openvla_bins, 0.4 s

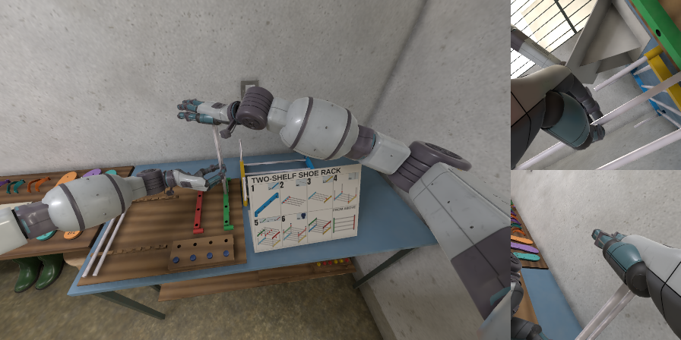R -176 -130 631, -37 44 82, -70 -71 6, 35, tips 73 128 92, 37 177 119, 6 190 126. L -148 -6 725, 65 -52 55, -76 -44 48, 7, tips 22 -45 153, 29 -73 154, 6 -73 154. Base. Head -7 43. Camera 690, 0 -73 -69

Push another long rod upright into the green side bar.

128 132 132 128 128 128 74 128 128 128 128 128 128 128 128 128 129 130 130 128 128 128 0 128 128 128 128 128 128 128 128 128 128 128 128 128 128
